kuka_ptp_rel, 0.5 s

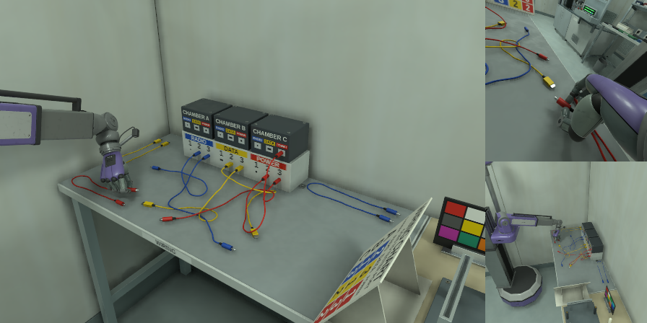R joints -27 68 183 -26 -98 167, 581 149 778, 22 -19 -96, -66 -76 0, 0, tips 18 36 103, 19 60 104, 7 33 71, -8 28 65, -17 31 57. Torso joints 714. Base. Camera 95 -850 1423, 62 63 -46, 70 -71 -2

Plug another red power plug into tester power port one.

PTP_REL {A1 0.04, A2 0.70, A3 -2.7, A4 -0.07, A5 -0.61, A6 -0.35}
SET_middle({middle_x 0.0, middle_y 0.2, middle_z 1.3})
SET_ring({ring_x 0.1, ring_y 1.1, ring_z -0.5})
SET_little({little_x 0.0, little_y 0.2, little_z 0.9})
